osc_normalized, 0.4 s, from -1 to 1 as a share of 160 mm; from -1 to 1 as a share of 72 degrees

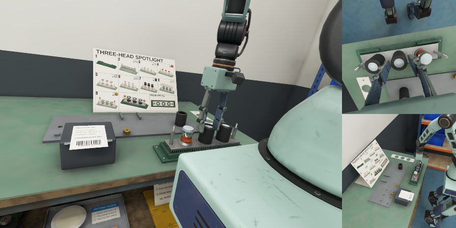R 361 -105 95, -1 0 -100, -10 100 0, 57. Base. Camera -36 254 291, 83 -45 -33, -42 -90 15

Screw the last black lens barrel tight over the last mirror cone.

[0.028, -0.002, 0.156, 0.000, 0.000, 0.048, 0.17, 0.000, 0.000, 0.000]
